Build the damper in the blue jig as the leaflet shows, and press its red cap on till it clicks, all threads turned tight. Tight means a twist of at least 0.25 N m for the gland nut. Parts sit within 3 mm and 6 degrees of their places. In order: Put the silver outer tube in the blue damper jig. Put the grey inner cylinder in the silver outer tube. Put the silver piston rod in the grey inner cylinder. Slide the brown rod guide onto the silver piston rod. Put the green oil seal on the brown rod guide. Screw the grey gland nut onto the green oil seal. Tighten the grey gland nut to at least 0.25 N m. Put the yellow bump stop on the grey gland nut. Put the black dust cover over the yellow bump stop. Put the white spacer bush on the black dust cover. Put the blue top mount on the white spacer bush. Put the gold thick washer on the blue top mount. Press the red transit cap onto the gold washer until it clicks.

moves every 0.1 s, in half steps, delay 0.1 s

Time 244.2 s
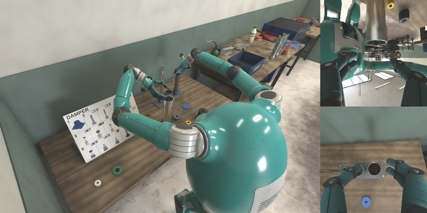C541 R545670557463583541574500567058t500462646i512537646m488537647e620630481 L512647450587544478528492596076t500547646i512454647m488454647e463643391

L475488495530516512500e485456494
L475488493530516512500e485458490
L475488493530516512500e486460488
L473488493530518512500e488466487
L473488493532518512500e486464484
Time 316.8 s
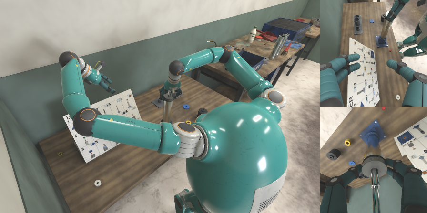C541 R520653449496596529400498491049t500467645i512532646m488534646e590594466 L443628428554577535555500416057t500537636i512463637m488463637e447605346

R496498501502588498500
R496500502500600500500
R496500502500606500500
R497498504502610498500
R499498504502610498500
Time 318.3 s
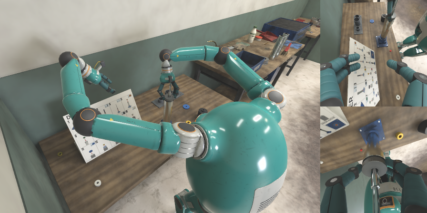C541 R520654451510596473595499530049t500467645i512532646m488534646e589594465 L443628428554577535555500416057t500537636i512463637m488463637e447604346

R506498499500612498500
R506498499498612498500e555450503
R505498495498610498500
R505498495500610498500
R503498494499610496500
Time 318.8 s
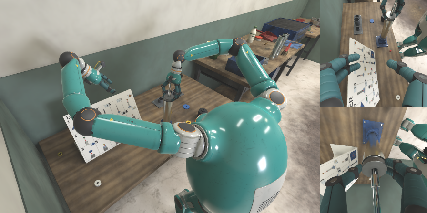C541 R520654451480595478573499432048t500467645i512532646m488534646e605582468 L443628429554577535555500416057t500537636i512463637m488463637e447605346

R503500494498610496500
R501500494500610498500
R501500494500610498500t500524493i500482496e459418398
R499500494500610498500
R498498496500602498500e447456402
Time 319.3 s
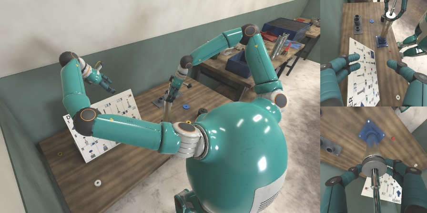C541 R521654450470595505478499402048t500467645i512532646m488534646e602561449 L443628428554577535555500416057t500537636i512463637m488463637e447605346

R498498496500586498500e457480431
R498500498500570498500
R498500500500550498500
R498498500500532500500
hold
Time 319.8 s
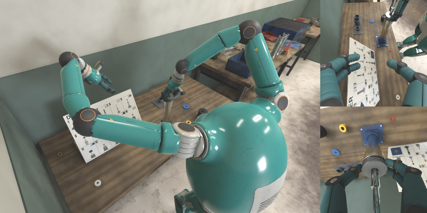C541 R521654449483596524416498445048t500467645i512532646m488534646e590554429 L443628428554577535555500416057t500537636i512463637m488463637e447605346

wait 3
Rt500513497i500490498m500489498
Rt500501500i500499500m500499500
Rt500499500i500501500m500501500
Rt500497500i500502500m500502500
Rt500497500i500503500m500503500
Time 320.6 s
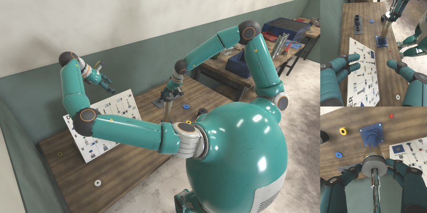C541 R521653449483596524415498448052t500466645i512534647m488536647e590554428 L443628428554577535555500416057t500537636i512463637m488463637e447605346

Rt500493500i500507500m500507500
Rt500491500i500509500m500508500
Rt500493500i500507500m500505500
Ri500503500
hold
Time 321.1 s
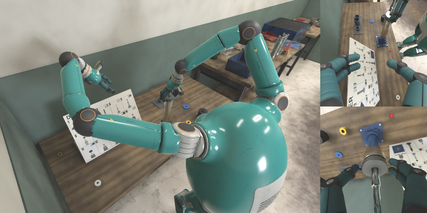C541 R520653450483595524415498448069t500457645i512543647m488543647e590554428 L443628428554577535555500416057t500537636i512463637m488463637e447605346

R500500500500492500500
R502500500500472500500
R502502502500450500500
R502500502500430500500e542520577
R500500502498414502500e556542608
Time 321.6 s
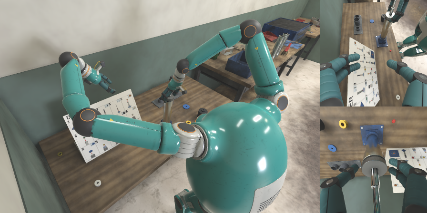C541 R521654450478596519432499427070t500456645i512543647m488543647e593554434 L443628428554577535555500416057t500537636i512463637m488463637e447605346

R501500506498400502500
R501502506500394502500
R497498504500394502500
R497498504500394502500
R497500504498392502500
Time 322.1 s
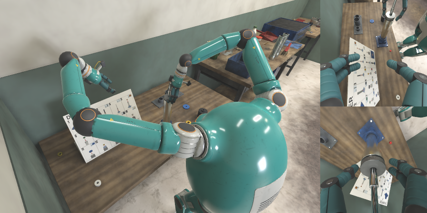C541 R520653450472596490530499405070t500456645i512543647m488543647e607575464 L443628428554577535555500416057t500537636i512463637m488463637e447605346

R496500502498390502500
R494502501500388502500
R494500499500388502500e450550504
R494500499500390502500
R494500499500390502500
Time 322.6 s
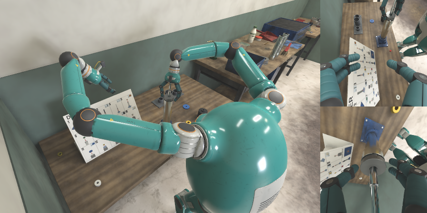C541 R520653451495596471598498479070t500456645i512543647m488543647e597592469 L443628428554577535555500416057t500537636i512463637m488463637e447605346

R494500499500390502500e434526472
R496502499500388502500e435514464
R496500497500390502500
R498502496500390502500
R498500496500388502500
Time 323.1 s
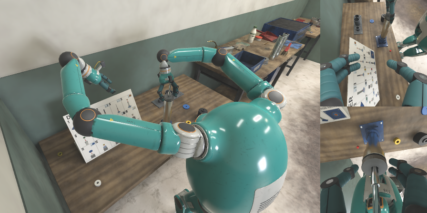C541 R520654450523596481567499574070t500456645i512543647m488543647e581598461 L443628428554577535555500416057t500537636i512463637m488463637e447605346

R499500496500390502500e468496474
R499500494500390502500
R501500494500390500500
R501500496500390500500
R503502496498390502500e513484506
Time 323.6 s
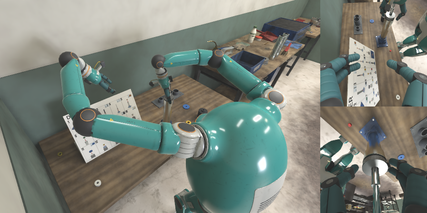C541 R520653450529595508479498598070t500456645i512543647m488543647e577597457 L443628428554577535555500416057t500537636i512463637m488463637e447605346

R506500497498390502500
R506500497498390500500
R504500498498392500500
R504500499498400502500
R506500499500412502500
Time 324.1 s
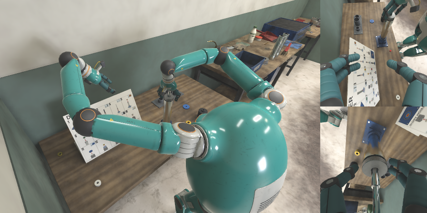C541 R520653449508596529405498532070t500456645i512543647m488543647e583594461 L443628428554577535555500416057t500537636i512463637m488463637e447605346

R504500499500430500500
R502500500500450500500
R502502500498468500500
R500500502500486500500
R500500500500496500500
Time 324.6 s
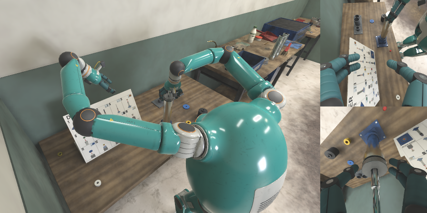C541 R521654450493595529402498481070t500456645i512543647m488543647e591595467 L443628428554577535555500416057t500537636i512463637m488463637e447605346

hold
R500500500
Rt500507500i500493500m500493500
Rt500512500i500488500m500488500
Rt500512500i500488500m500488500
Rt500501500i500499500m500499500
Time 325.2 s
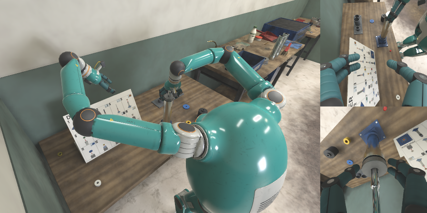C541 R520654450492595529402498481060t500461645i512538647m488538647e591595467 L443628428554577535555500416057t500537636i512463637m488463637e447605346

Rt500506499i500495499m500495499
Rt500516496i500488497m500487497
Rt500525493i500481496m500480496
Rt500523493m500481496
R500498500500508500500t500525492i500479495m500478495
R500498500500526500500e486490488
R498498498500546498500
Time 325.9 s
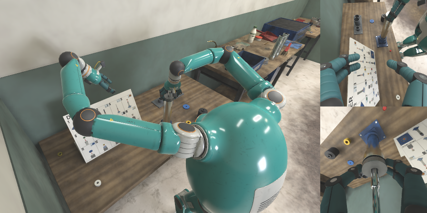C541 R520654450494596529401498485049t500468645i512533646m488534646e591595467 L443628428554577535555500416057t500537636i512463637m488463637e447605346

R496498499500566498500
R496498501502584498500
R496498501502598498500
R496498502502606498500
R499498504502610498500
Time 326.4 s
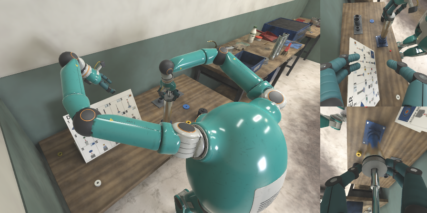C541 R520654449516596525418499557049t500467645i512533646m488534646e582594461 L443628428554577535555500416057t500537636i512463637m488463637e447605346

R499498504502610498500
R499498504500608498500
R501498504500610500500e494506499
R501498504500608500500
R501498504500608498500
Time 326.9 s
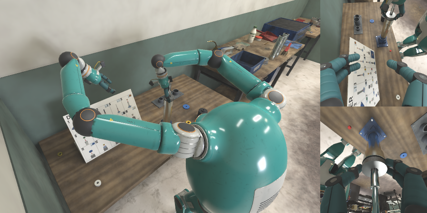C541 R519654450529596500508498600049t500467645i512533646m488534646e577597457 L443628428554577535555500416057t500537636i512463637m488463637e447605346

R502498504500610498500
R504498503500610498500
R504498501500610498500e548488532
R504498501500610500500
R504498501500610500500
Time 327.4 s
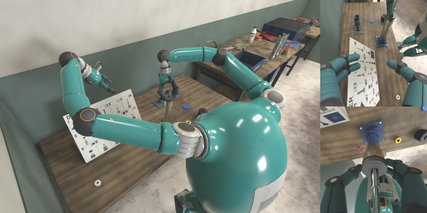C541 R519654451511596473594499534049t500467645i512533646m488534646e588596465 L443628428554577535555500416057t500537636i512463637m488463637e447605346

R506498499500610498500
R506498497498608498500e561462516
R506498497498608498500
R506498497500610498500
R506498497499610496500
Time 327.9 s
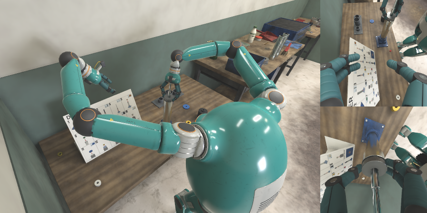C541 R520654451482596477577500436049t500467645i512533646m488534647e604585469 L443628428554576535555500416057t500537636i512463637m488463637e447605346

R505498495499610496500
R503498494500610498500e508420451
R503498492500610498500
R501500494500608498500i500481496
R499500494500606498500e453428401
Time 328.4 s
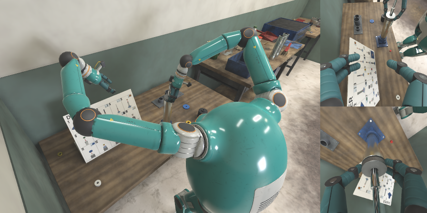C541 R521654450470595501495499400049t500467645i512532646m488534647e606568459 L443628428554577535555500416057t500537636i512463637m488463637e447605346

R499498496500602498500
R498498496500588498500
R498498498500572498500
R500498500500552498500
R500498500500532500500
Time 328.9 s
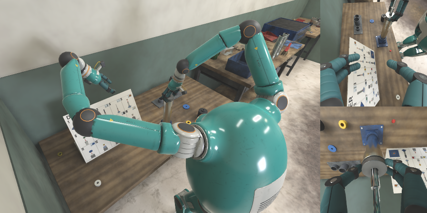C541 R520654450480596521424498435049t500467645i512532646m488534647e594555435 L443628428554577535555500416057t500537636i512463637m488463637e447605346

R500498502502514500500
hold
R500498502500500500500
hold
Rt500515497i500488498m500487498
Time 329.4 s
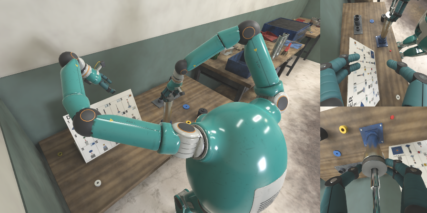C541 R520654450482596523418498443049t500467645i512533646m488534647e591555431 L443628428554577535555500416057t500537636i512463637m488463637e447605346

Rt500503500i500498500m500498500
Rt500499500i500501500m500501500
Rt500498500i500502500m500502500
R500500502t500497500i500503500m500503500
Rt500493500i500506500m500505500
Rt500491500i500509500m500508500
Rm500505500
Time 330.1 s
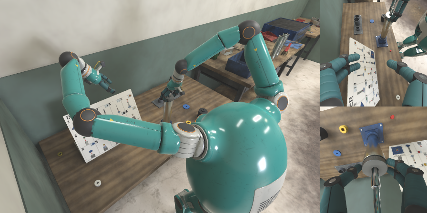C541 R521654450482596524418499443057t500463645i512537647m488538647e591554431 L443628428554577535555500416057t500537636i512463637m488463637e447605346

Ri500504499
Ri500500499
R500500500500494500500i500499500
R502500500500474500500
R502500500500452500500
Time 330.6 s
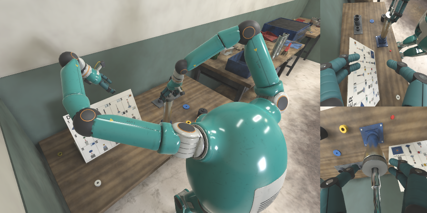C541 R521654450481595523420499440070t500456645i512543646m488543647e592555433 L443628428554577535555500416057t500537636i512463637m488463637e447605346

R502500502498432502500
R501500504498414502500
R501500504498402502500
R499500504500394502500
R497500506500392502500
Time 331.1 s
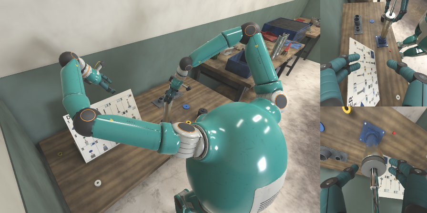C541 R521654450471596506474498403070t500456645i512543647m488543647e603562451 L443628428554577535555500416057t500537636i512463637m488463637e447605346

R497500504500394502500
R496500502498392502500
R496500502500390502500e482570535
R494500501500388502500
R494500501500388502500
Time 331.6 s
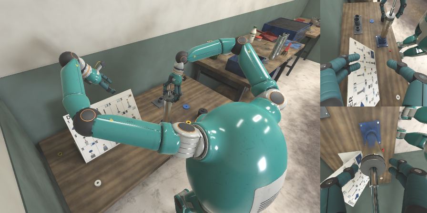C541 R520654451480596479569498427070t500456645i512543647m488543647e605584469 L443628428554577535555500416057t500537636i512463637m488463637e447605346

R494504499498390502500
R494500499500390502500e437532482
R496500499500390502500
R496500497500388502500
R496500497500388502500
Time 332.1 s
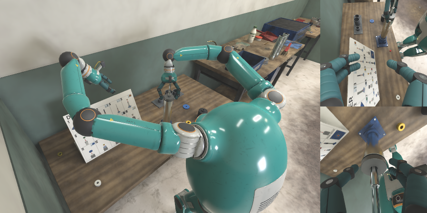C541 R520654450508595471597499523070t500456645i512543647m488543647e590595467 L443628428554577535555500416057t500537636i512463637m488463637e447605346

R496500497500390502500
R498500496500390502500e461498467
R499500494500390502500
R501500494500390502500
R501502494500388502500
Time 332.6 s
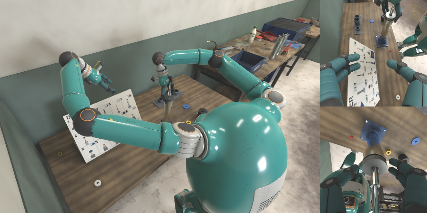C541 R519654450529596493528499596070t500456645i512543647m488543647e578598458 L443628428554577535555500416057t500537636i512463637m488463637e447605346

R502500498500390502500
R504500498498390500500
R506500497498390500500e522484513
R506500497498392502500
R506500497498392502500
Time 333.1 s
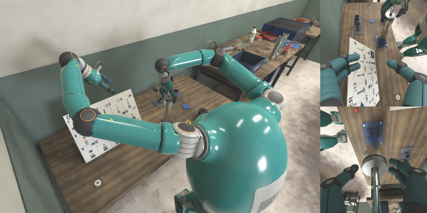C541 R520654450518595524423498564070t500456645i512543647m488543647e582594460 L443628428554577535555500416057t500537636i512463637m488463637e447605346

R506502499500398500500
R504500499500412500500
R502498500498428500500
R502500502498446500500
R502500500500466500500
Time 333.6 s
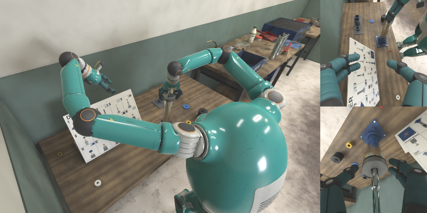C541 R520654449494596529401499486070t500456645i512543647m488543647e591595467 L443628428554577535555500416057t500537636i512463637m488463637e447605346

R500500500500484500500
hold
hold
Rt500502500i500498500m500499499
Rt500510500i500490500m500490499
